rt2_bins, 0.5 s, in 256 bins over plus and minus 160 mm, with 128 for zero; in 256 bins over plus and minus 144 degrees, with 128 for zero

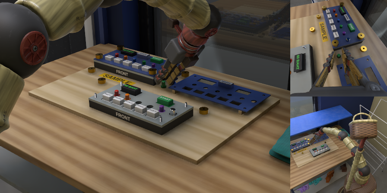R 742 455 47, 0 64 -77, 100 1 0, 25. Base. Camera -6 -603 589, 49 76 -42, 83 -55 -3

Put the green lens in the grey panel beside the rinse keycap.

0 127 128 127 128 128 128 240 128 128 128
